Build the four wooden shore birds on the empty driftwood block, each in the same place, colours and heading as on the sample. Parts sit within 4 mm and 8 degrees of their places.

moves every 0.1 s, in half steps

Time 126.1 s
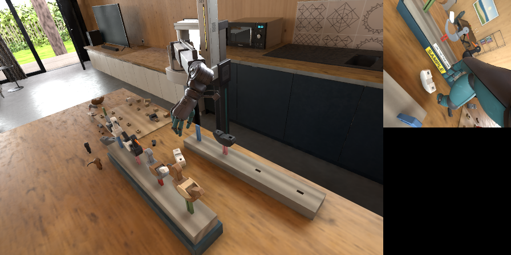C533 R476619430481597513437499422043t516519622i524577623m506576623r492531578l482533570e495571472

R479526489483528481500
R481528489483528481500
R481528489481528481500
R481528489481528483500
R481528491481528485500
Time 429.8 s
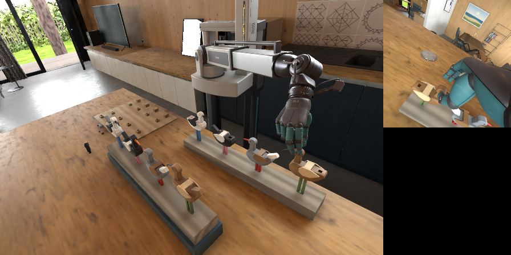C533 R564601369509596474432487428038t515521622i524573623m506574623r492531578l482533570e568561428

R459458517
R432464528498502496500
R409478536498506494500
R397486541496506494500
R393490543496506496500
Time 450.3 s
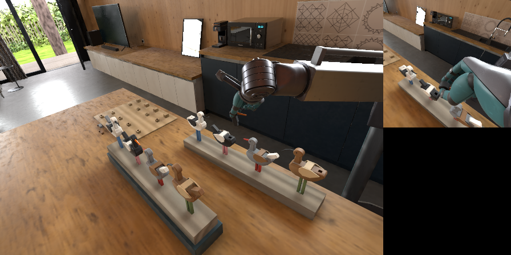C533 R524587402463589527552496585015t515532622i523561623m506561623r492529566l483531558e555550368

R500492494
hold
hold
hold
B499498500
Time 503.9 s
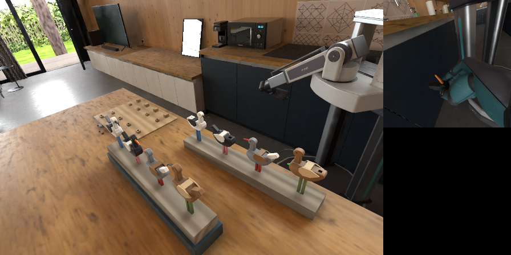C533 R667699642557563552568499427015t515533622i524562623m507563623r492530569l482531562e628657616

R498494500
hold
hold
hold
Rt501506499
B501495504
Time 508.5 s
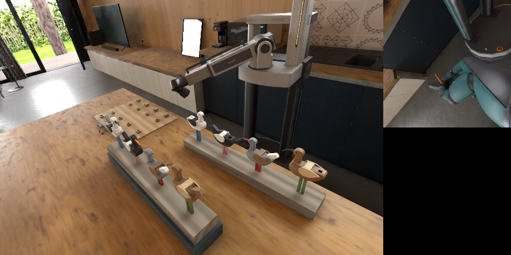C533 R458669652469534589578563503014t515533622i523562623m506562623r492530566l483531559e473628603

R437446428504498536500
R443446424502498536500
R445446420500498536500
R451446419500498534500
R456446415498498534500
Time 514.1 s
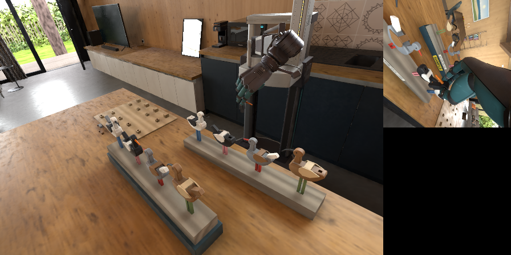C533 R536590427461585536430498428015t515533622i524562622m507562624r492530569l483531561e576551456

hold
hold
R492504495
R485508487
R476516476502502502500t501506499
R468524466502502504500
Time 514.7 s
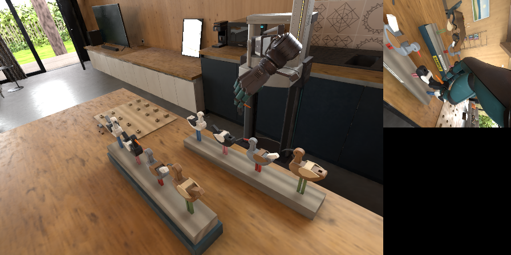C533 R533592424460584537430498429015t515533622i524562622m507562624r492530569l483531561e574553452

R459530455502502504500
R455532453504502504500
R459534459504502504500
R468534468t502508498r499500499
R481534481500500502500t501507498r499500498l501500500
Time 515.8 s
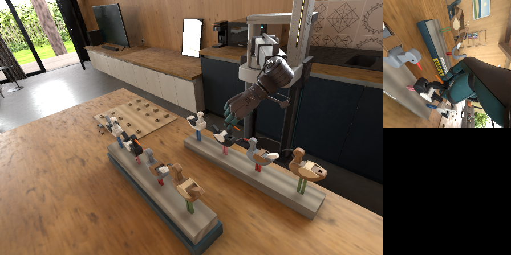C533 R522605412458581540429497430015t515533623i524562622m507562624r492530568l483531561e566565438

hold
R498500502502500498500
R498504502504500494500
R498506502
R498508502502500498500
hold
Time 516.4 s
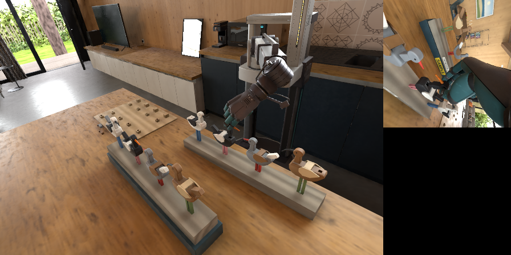C533 R522607412460582542429501430015t515533623i524562622m507562624r492530568l483531561e565566438

hold
hold
R496500500500502498500
R496502500
R498506500
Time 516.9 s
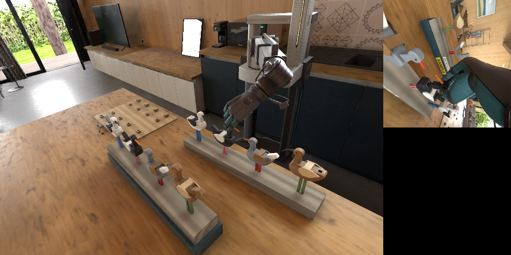C533 R522607412461582542428501431015t515533623i524562622m507562624r492530568l483531561e564566437

R498508500
R498508502
R498508502
hold
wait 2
R498502500
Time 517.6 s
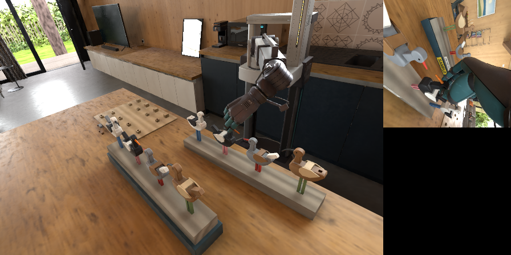C533 R522609412461582542428501431015t515533623i524562622m507562624r492530568l483531561e564568437

R496506500
R496508502
R498508502
R498508500
R498506500
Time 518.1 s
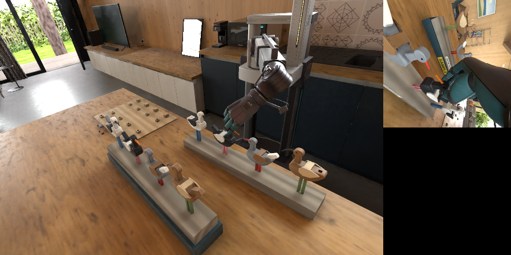C533 R522611412461582542428501431015t515533623i524562622m507562624r492530568l483531561e564569437

Rt500506498i499497500
hold
hold
Rt500503499i500498499m500499499r499500500l500500501
Rt501500500i501500500m500501500r500499500l500499500
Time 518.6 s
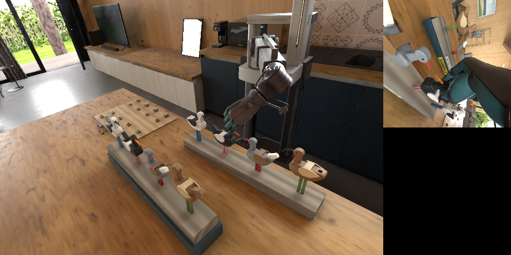C533 R522612412461582542428501431015t515533622i523562623m507562624r492530568l483531561e564570437

Ri500501500r500500499l501500500
Rt500499500i500502500m500501500r500500499l501500500
Ri500502500m500501500
Rt500498500i500502500m500502500
Rt500495500i500506500m500505500r500500501
Rt500493500i500507500m500507500r500501503l500500504
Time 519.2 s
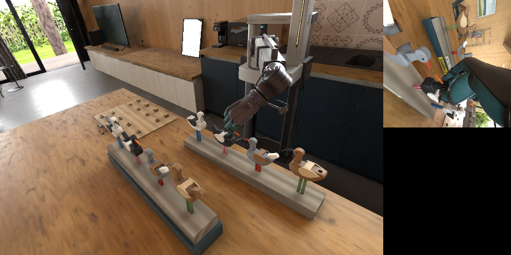C533 R522612412461582542428501431022t515529623i524566623m507566624r492529569l482530561e564570437

Ri500507500l500500505
Ri500502499r499501503l500502507
Rt500499499m500500499r499501503
Rr499501503l500502504
R498496502r500501503
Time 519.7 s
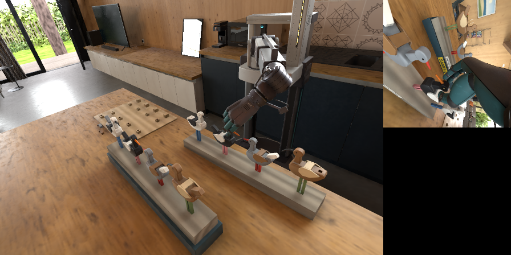C533 R522612412461582542428501431032t515524622i524571623m507571623r491531575l481532568e564570437

R498490502r500500502l501501502
R498484500
R498482500r500500501l501500501
R498478502
R498468502l500500501
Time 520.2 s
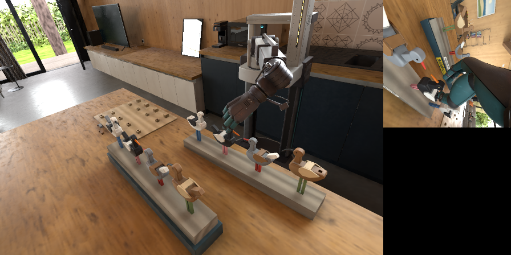C533 R522607412461582542428501431032t515524622i524571623m507570623r491532578l482532570e564566437

R498472502
hold
R496498500
hold
hold
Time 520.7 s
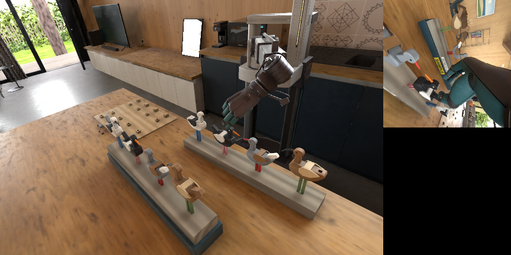C533 R522604412461582542428501431032t515524622i524571623m507570623r491532578l481532570e564563437

Ri500501501
Rt500492502i499510501m499492497
Rt499480502i496521499m498483490
Rt500473501i493527496m499471473
Rt500474499i493522495m501475472
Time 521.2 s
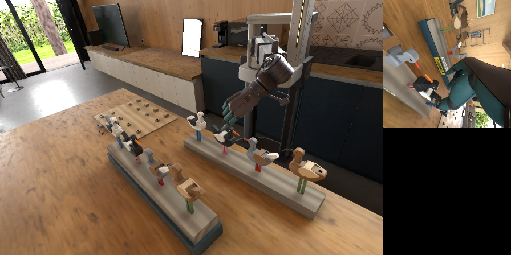C533 R522604412461582542428501431054t515502624i519595621m505546605r491532578l481532570e564563437

Rm501486480
Ri498505498m501494491
Rm500498494
hold
R496494506498496498500t500503500i500497501m500500497
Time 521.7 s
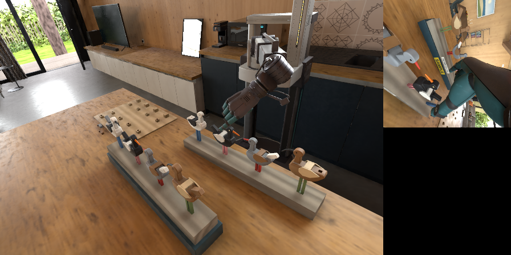C533 R522604412461582542428501430065t515490622i515603618m506536588r491532578l481532570e564563437

R491486513494490496500t500507500i500494502
R484480523492484493500t500510500i500491503
R480474529489480489500t500510499i500492502
R482474529489480489500t500509500i500493502
R482478525491480491500t500510500i499492502
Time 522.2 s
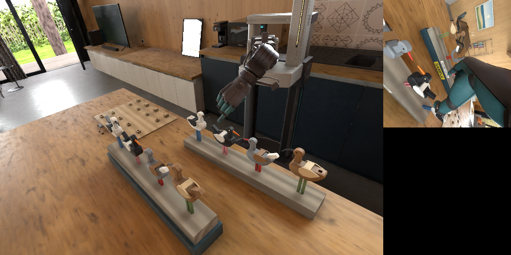C533 R518598418461588528441500419045t515504622i516592622m506537587r491532578l481532570e558557451

R487484517494486494500t500510500i499492501
Rt500508500i500490501
Rt500506500i500490501
Rt500505500i500489500
Rt500505500i500489500
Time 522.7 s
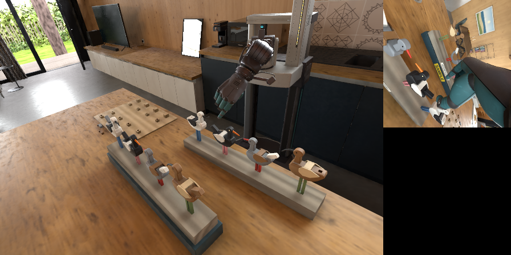C533 R517597419462589525444500417026t515515622i515576623m506537587r491532578l481532570e556555455

Rt500505500i500493500
Rt500506500i500494500
Rt500507500i500493500
Rt500507500
B501498500
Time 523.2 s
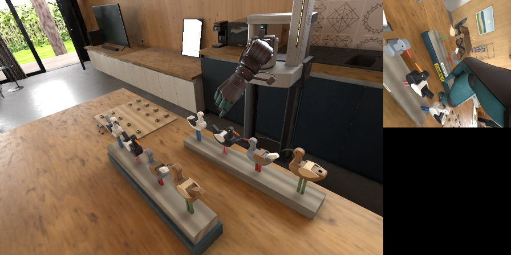C533 R517597419462589526444500417012t515525622i515565623m506537587r491532578l481532570e556555455

Rt500505500 B502493500
Rt500503499i500498500 B504487500
Rt501507498i501493499m500499497r500499497l501500498 B506481500
Rt500502500i500501500m500500499r500499500l501500501 B508475500
Rm500500501 B509469500
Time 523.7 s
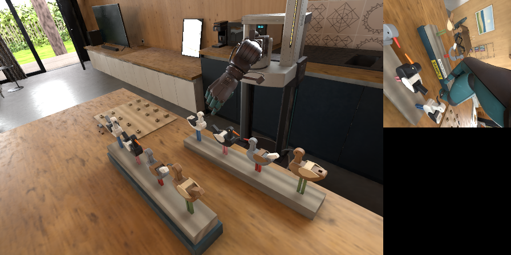C533 R508597424462589526444500417004t515530622i516563622m506536586r491531577l482532570e547555459

Rr500500501 B511463500
Rm500500501 B513458500
B514454500
B516449499
B517444499
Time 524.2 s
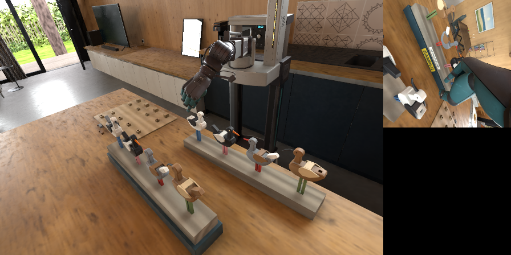C533 R483597435462589526444500417007t515529622i515565623m506536587r492531578l482532571e525555470

B518441500
B519439500
B520436499
B520433499
B521432500
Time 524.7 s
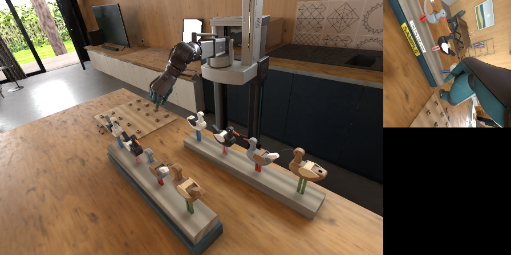C533 R450597450462589526444500417007t515529622i515565623m506536587r492531578l482532571e492555485

B522431500
B521431499
B521431499
B521433500
B521433500
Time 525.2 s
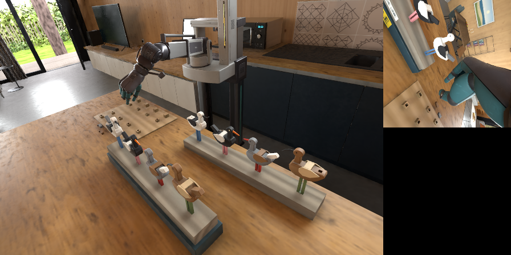C533 R414597467462589526444500417007t515529622i515565623m506536587r492531578l482532571e456555501

B520435499
B519437499
B518441500
B517445500
B516448499
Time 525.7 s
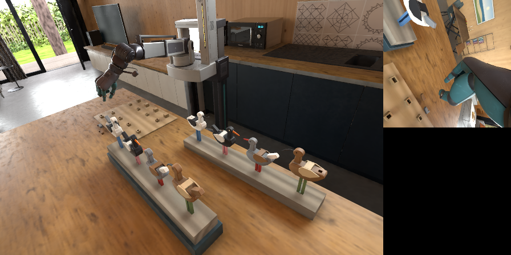C533 R382597482462589526444500417007t515529622i515565623m506536587r492531578l482532571e423555516

B514453499
B513458500
R500498500 B512463500
B510469500
B508474500
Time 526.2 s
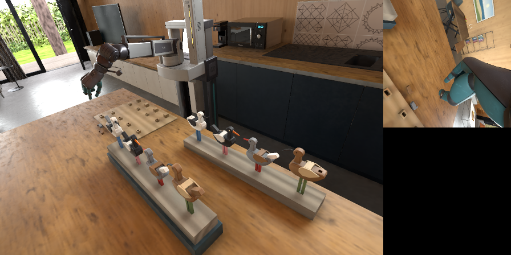C533 R362597491462589526443500417007t515529622i515565623m506536587r492531578l482532571e402555526

B506480500
B504486500
B502492500
hold
hold
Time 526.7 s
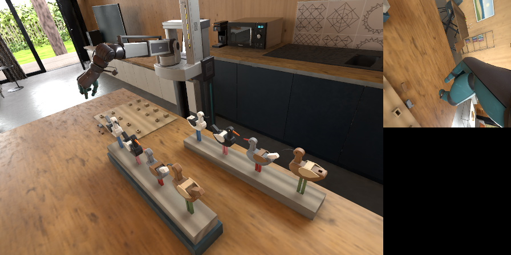C533 R357597493462589526443500417007t515529622i515565623m506536587r492531578l482532571e396555529

hold
hold
hold
R489516511496492496500
R480536523493484491500
R472554532491476487500
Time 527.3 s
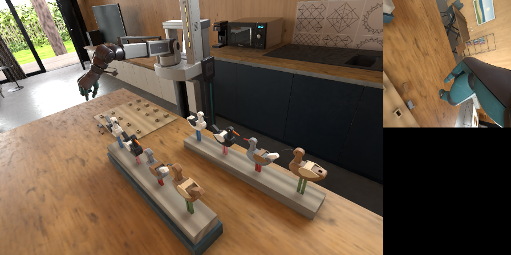C533 R355601495464591521448499414007t515529622i515565623m506536587r492531578l482532571e393558534

R467564538491472483500
R463568542491470481500
R463570542489470481500
R463572542491470481500
R463572542493468480500
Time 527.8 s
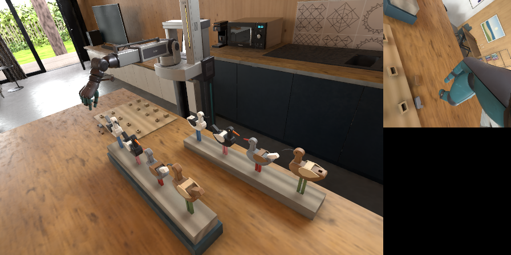C533 R348618504474596506471498404007t515529622i515565623m506536587r492531578l482532571e375572553

R461572540493468478500
R461570540493470480500
R468562534497474482500
R472554528499478484500
R481546519499484488500
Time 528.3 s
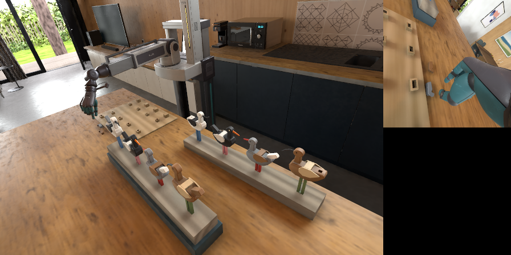C533 R339638515492600496500496400007t515529622i515565623m506536587r492531578l482532571e355587564

R489538511498492494500
R494522506500498498500
hold
hold
R500500500
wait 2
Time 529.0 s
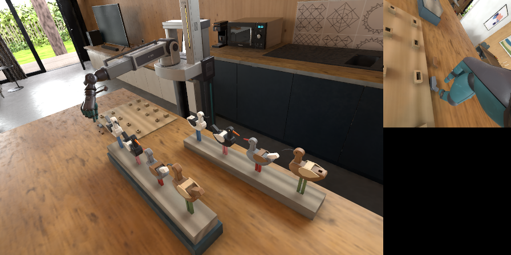C533 R338643516495600496504496400007t515529622i515565623m506536587r492531578l482532571e351592565

R498518500500498498500
R500534500
R500534500
R498524500
R498520500
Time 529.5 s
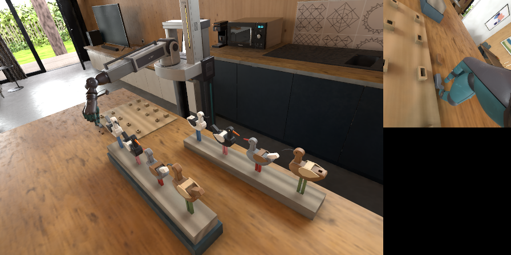C533 R338649516496600496504496400007t515529622i515565623m506536587r492531578l482532571e351597565

R498518500
R498510500
hold
hold
Rt500505500i501496500
Rt500506499i501495499
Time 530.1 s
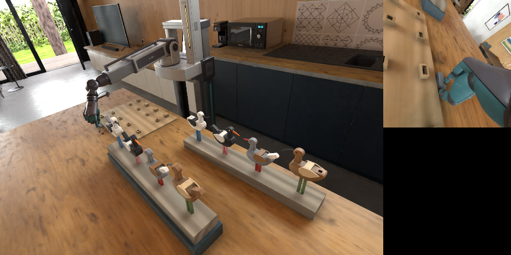C533 R338652516496600496504496400004t515532622i516564622m506536587r492531578l482532571e351599565

Rt500506499
Rt500505500i500497500
Ri499503500
Rt500503500
Rt500504500i500499500
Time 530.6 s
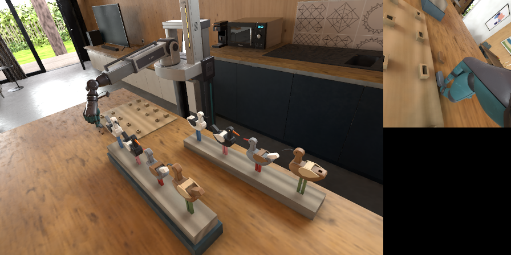C533 R338652516496600496504496400000t515538622i516563622m506536587r492531578l482532571e351600565

Rt500505500i501496499
Ri501495499
Rt500502499i500499500l500501500
Rt500507497i500495499m500499497r500499497l501500498
Rm500498496r500499496l502499496
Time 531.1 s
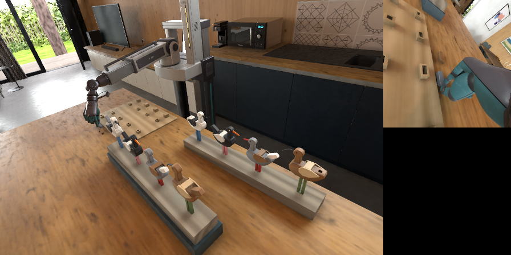C533 R338652516496600496504496400000t515540622i516560622m506537586r492531577l482532569e351599565

Ri501494499m500498496r500499496
Rm500498496r500499496l501499496
Rm501498496r500499496l501500497
Rm501498496r500499496l501500497
Rt501507497m500498496r500499496l501500497
R500496500
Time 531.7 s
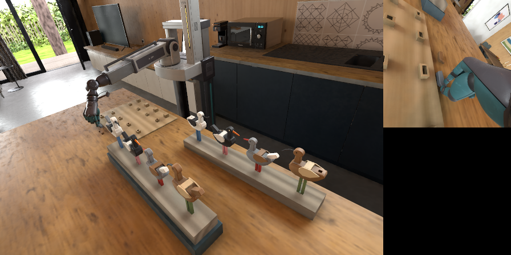C533 R338652516496600496504496400000t516539622i516560622m507535583r492529571l483531563e351599565

R500488500m500498496r500500497
R498478500t500507498m501499496r500500497
R498470500
R498474502m500499496
R498486502
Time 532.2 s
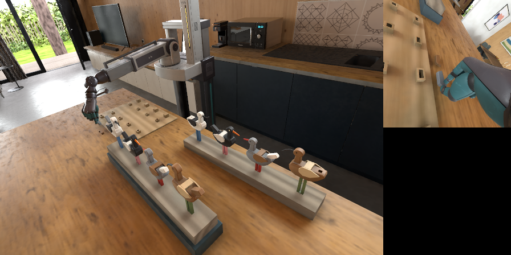C533 R338646516496600496504496400000t516539622i516560622m507534579r492529569l483530561e351595565

R498496500
hold
hold
R506486500500506500500
R516472499500512500500
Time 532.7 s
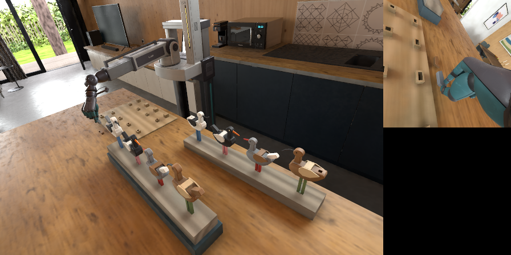C533 R339644516496600496501496400000t516540622i516560622m506533577r492529569l483530561e352593565

R530472498500522500500
R540482497500532500500
R546486495500536500500
R548488495500536498500
R548492497500536498500
